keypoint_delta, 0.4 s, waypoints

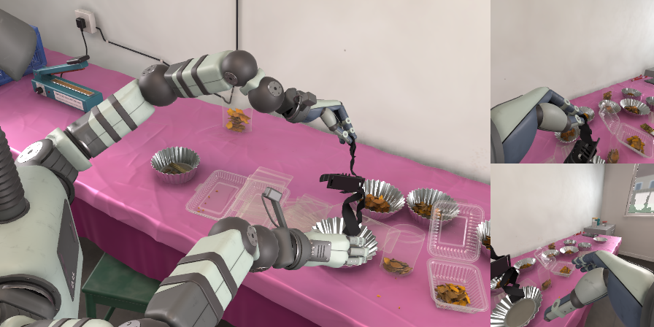R 170 605 605, 31 61 73, 94 -11 -31, 81, tips 13 -10 103, 18 88 104, 3 89 105, -11 90 102. L 222 522 822, 64 68 -37, -61 14 -78, 0, tips 13 -33 105, 19 -43 106, 3 -40 105, -10 -38 102. Camera 843, 1 59 81, 100 -1 0

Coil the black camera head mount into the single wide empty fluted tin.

R500500500500500500500500500t500500500i500501500m500500500r500500500 L479581486499501500499501500t505463478i496524487m501510494r500499500
